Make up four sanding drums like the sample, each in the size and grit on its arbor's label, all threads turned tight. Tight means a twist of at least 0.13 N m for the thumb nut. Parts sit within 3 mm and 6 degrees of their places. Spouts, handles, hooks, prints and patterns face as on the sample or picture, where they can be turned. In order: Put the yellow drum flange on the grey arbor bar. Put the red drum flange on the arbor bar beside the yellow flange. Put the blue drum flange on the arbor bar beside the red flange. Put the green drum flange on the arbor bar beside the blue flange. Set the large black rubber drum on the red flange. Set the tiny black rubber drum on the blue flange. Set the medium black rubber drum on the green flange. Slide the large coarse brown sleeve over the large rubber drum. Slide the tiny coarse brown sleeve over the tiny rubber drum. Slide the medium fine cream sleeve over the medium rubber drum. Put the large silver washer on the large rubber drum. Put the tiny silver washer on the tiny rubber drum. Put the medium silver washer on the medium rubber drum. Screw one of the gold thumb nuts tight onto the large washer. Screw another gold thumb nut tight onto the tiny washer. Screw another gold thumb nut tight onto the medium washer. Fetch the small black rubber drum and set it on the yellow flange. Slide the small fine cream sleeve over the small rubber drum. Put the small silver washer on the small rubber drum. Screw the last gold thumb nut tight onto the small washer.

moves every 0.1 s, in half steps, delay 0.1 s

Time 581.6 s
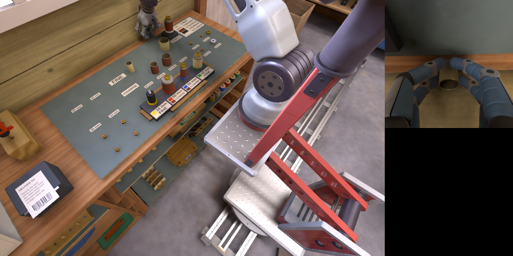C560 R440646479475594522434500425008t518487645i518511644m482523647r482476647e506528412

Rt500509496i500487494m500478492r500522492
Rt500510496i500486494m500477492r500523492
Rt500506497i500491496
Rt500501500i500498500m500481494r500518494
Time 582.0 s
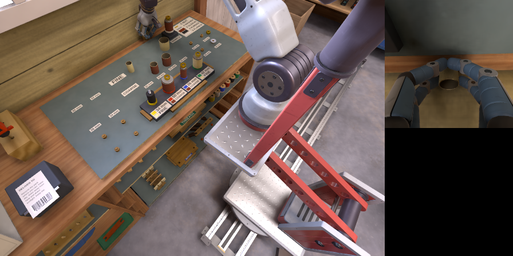C560 R440646479475594522434500425000t518492643i518505642m482522647r482477647e506528412

Rt500494502i500508503m500492498r500508498
Rt500493502i500509503m500493498r500507498
Rt500495502
Rt500503499i500497499m500486495r500514496
Rt500510496i500488495m500478492r500522492
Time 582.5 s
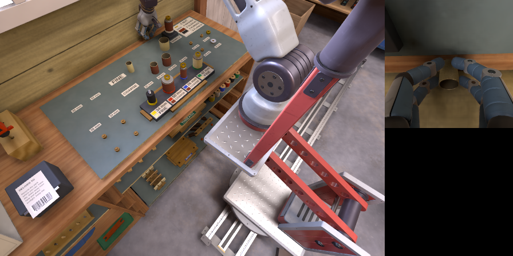C560 R440646479475594522434499425010t518486645i518512644m482523647r482476647e506528412

Rt500510496i500486494m500477492r500523492
Ri500491496
Rt500501500i500498499m500482494r500519494
Rt500494502i500507503m500492498r500508498
Rt500493502i500509503m500493498r500507498
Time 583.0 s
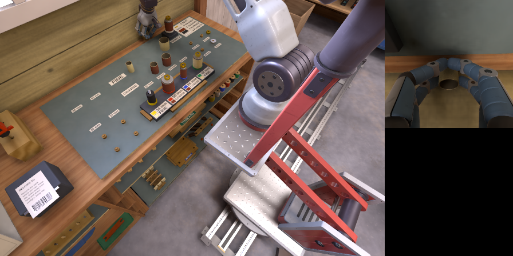C560 R440646479475594522434500425000t518492643i518505642m482522647r482477647e506528412

Rt500495502i500507503
Rt500502500i500497499m500486496r500514496
Rt500509496i500487494m500478492r500522492
R500498500t500510496i500486494m500477492r500523492
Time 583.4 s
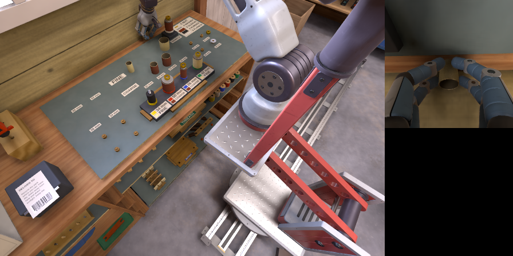C560 R440646479475594522434500425006t518488645i518510644m482523647r482477647e506528412

R500488500t500506497i500491496
R500476497t500501500i500498500m500482494r500518494
R504462483t500494502i500508503m500492498r500508498
R508454464t500493502i500509503m500493498r500507498
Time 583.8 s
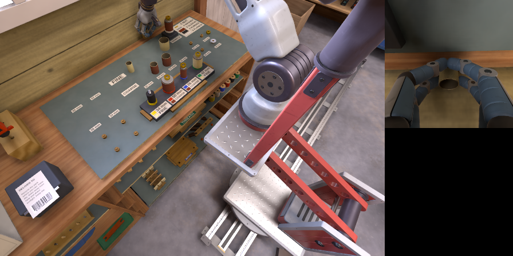C560 R440643479475594522434499425000t518492643i518505642m482522647r482477647e506527411

R513454434500506500500t500495501m500493498
R517462412497510497500t500503499i500497499m500486495r500514496
R519466399494514497500t500510497i500488495m500478492r500522493
R521472398493514495500t500510496i500486494m500477491r500523491
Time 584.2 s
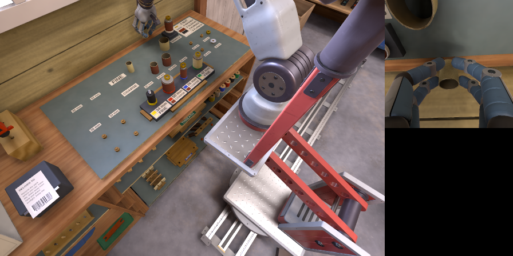C560 R443634464477595522430499428006t518488644i518510644m482522647r482476647e510516401

R521476395495514494500i500491496m500478492r500523492
R521478395496512493500t500501499i500498499m500482494r500518494
R521478395497510494500t500494502i500507503m500492498r500508498
R521478395497510497500t500493503i500509504m500493499r500507499
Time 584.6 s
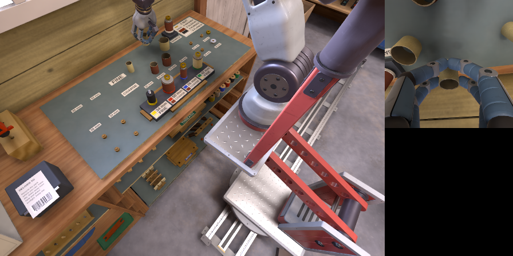C560 R448629442482596522424500435000t518492643i518505642m482522647r482477647e513506388

R521478395497510497500t500495502i500507503m500493498
R521478395500508497500t500502500i500497499m500486496r500514496
R521478395500506497500t500509496i500487494m500478492r500522492
R522478394500504500500t500510495i500486493m500477491r500523491
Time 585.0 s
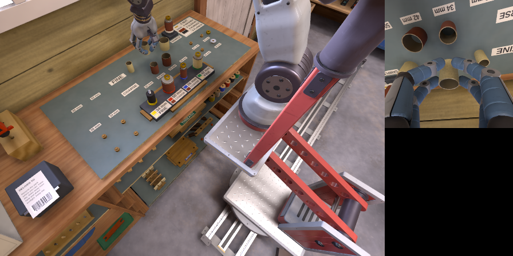C560 R452624419485596523420502440006t518488645i518510644m482523647r482477647e519498374

R521478395501504501500t500506497i500491496
R521478395503502503500t500501500i500498500m500482494r500518494
R521478395503500503500t500494502i500508503m500492498r500508498
R524478395501498504500t500493502i500509503m500493498r500507498
